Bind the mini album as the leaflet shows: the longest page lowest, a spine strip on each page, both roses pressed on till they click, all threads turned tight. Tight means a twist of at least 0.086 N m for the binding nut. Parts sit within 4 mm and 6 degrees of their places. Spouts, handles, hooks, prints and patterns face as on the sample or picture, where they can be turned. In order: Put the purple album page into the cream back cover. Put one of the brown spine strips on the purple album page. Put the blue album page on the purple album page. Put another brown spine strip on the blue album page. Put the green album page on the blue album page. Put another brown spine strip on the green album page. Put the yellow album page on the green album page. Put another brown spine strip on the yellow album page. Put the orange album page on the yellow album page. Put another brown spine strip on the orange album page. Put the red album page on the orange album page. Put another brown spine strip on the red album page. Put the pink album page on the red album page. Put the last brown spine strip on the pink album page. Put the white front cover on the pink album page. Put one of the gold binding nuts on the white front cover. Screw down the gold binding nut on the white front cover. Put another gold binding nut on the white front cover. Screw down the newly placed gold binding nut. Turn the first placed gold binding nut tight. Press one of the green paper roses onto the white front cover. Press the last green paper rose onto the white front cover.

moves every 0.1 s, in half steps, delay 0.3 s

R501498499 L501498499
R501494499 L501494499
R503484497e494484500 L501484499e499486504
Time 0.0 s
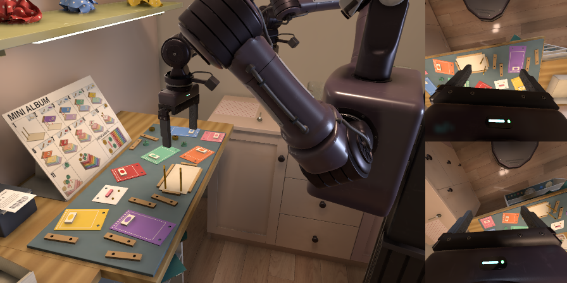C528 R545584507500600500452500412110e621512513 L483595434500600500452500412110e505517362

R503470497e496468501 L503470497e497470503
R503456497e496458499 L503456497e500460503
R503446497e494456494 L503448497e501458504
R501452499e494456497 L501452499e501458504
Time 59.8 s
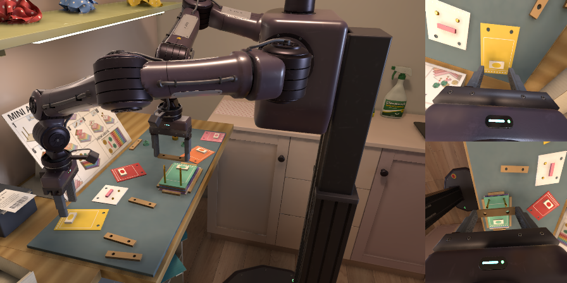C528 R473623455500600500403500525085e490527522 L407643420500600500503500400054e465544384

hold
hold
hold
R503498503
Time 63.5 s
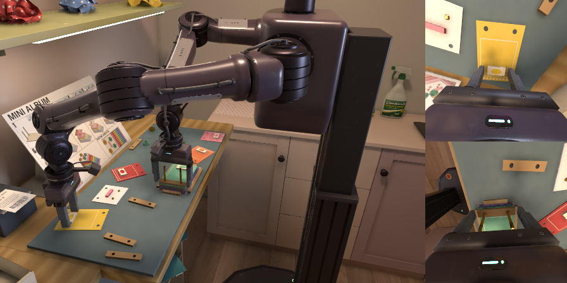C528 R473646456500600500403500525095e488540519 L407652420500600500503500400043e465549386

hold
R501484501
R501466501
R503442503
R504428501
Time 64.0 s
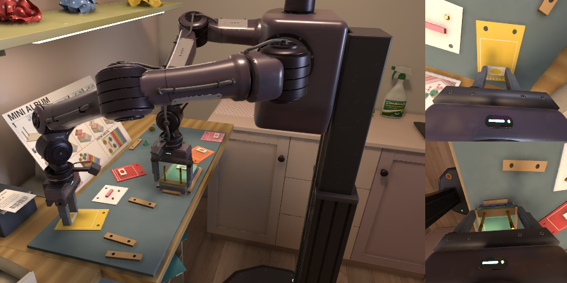C528 R473644456500600500403500525095e489539519 L407652420500600500503500400039e465549386

R501438504
R496460510500500500460 L504496501
R484480527500500500460 L503484500
R472492548500498500460 L504466501500502500500
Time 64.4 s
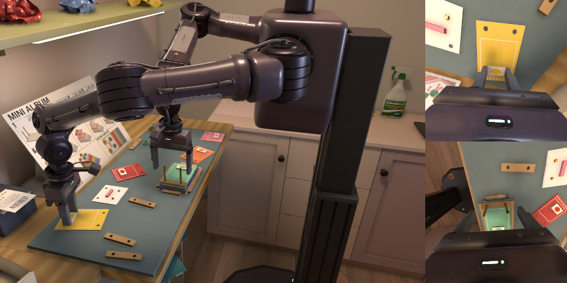C528 R473632456500600500403500525095e489534521 L407652420500600500503500400039e465549386

R456498575 L513438510500508500500
R443500593500500500460 L527416521499516501500
R436498603500500500462 L551410537499530501500e507446482
R435498607 L574418554499546499500e508448483
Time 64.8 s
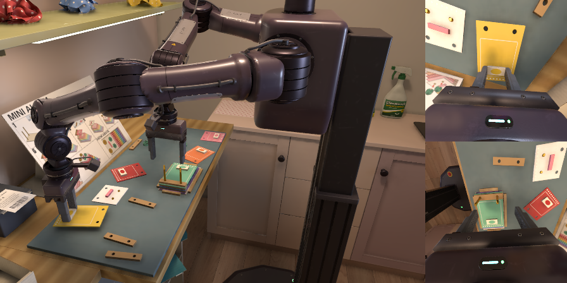C528 R466629466500600500403500524070e491529529 L408645421500600501500501400039e465545383

R435498605500498500500 L588442565499560499500e504462499
R435500605 L598468572499570499500e501472507
R434498606501498501500 L600488578501576499500
R434498606 L602498579501578499500
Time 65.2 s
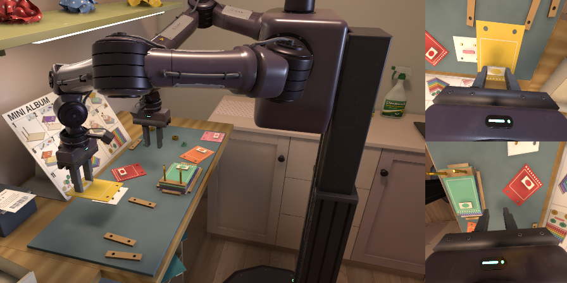C528 R451629489501600500403501523032e495528540 L422628432499600500467500406039e467534378

R434498603 L602498579500578500500
R439504598 L603498578499578499500e487488555
R452522579 L603498578499576499500e489484565
R465540558501498501500 L602500576500576500500
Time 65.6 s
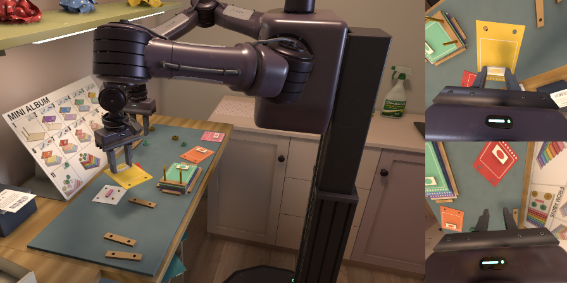C528 R438629509500600500403500523032e497528544 L441627447499600500424500435039e467531381

R480556534e484556484 L599500574500572500500
R493560513e486552483 L591498568501564499500
R501544501e489534483 L574498557501550499500
R501518499e493522490 L555498538500536500500
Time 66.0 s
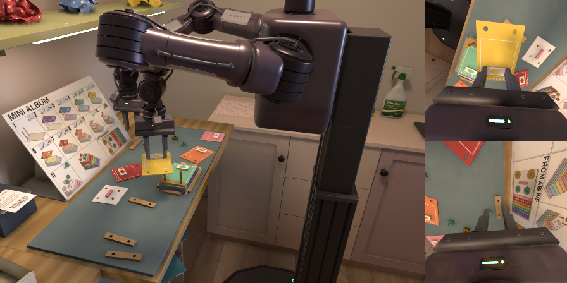C528 R427635525500600500402500522032e495533542 L463627464499600500401499488039e465528394

Re497512492 L533502521500520500500
L514504508500508500500
L504506501
L501510499
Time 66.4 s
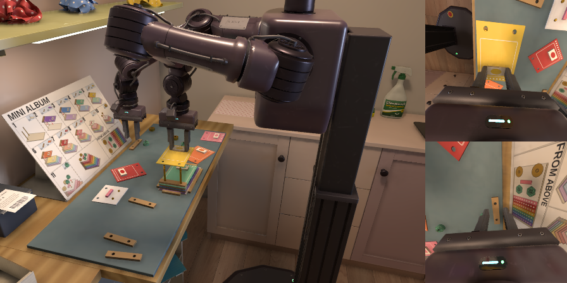C528 R427643526500600500402500522032e494540540 L478627475499600500403500523039e465527409

hold
hold
hold
hold
